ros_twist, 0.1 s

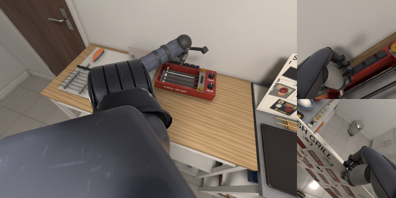R 417 -375 334, -16 14 -98, 73 -65 -21, 0, tips 15 39 124, 22 54 125, 4 50 126, -12 46 121, -27 50 109. L 458 617 98, 1 2 -100, -58 -82 -3, 8, tips 15 -34 124, 24 -56 125, 6 -57 125, -10 -42 56, -22 -42 51. Base. Head 73 56. Camera 72 68 646, 17 53 -83, 95 -30 0

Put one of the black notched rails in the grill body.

right_twist: {linear: {x: 0.000, y: 0.000, z: 0.000}, angular: {x: 0.00, y: 0.00, z: 0.00}}
right_gripper: {position: 0.000}
right_thumb: {thumb_x: 0.000, thumb_y: 0.000, thumb_z: 0.000}
right_index: {index_x: 0.000, index_y: 0.000, index_z: 0.000}
right_middle: {middle_x: 0.000, middle_y: 0.000, middle_z: 0.000}
right_ring: {ring_x: 0.000, ring_y: 0.000, ring_z: 0.000}
right_little: {little_x: 0.000, little_y: 0.000, little_z: 0.000}
left_twist: {linear: {x: 0.006, y: 0.002, z: -0.020}, angular: {x: 0.00, y: 0.00, z: 0.12}}
left_gripper: {position: 0.000}
left_thumb: {thumb_x: 0.000, thumb_y: 0.000, thumb_z: 0.000}
left_index: {index_x: 0.000, index_y: 0.000, index_z: 0.000}
left_middle: {middle_x: 0.000, middle_y: 0.000, middle_z: 0.000}
left_ring: {ring_x: 0.000, ring_y: 0.000, ring_z: 0.000}
left_little: {little_x: 0.000, little_y: 0.000, little_z: 0.000}
cmd_vel: {linear: {x: 0.000, y: 0.000}, angular: {z: 0.00}}
head: {pan: 0.00, tilt: 0.00}
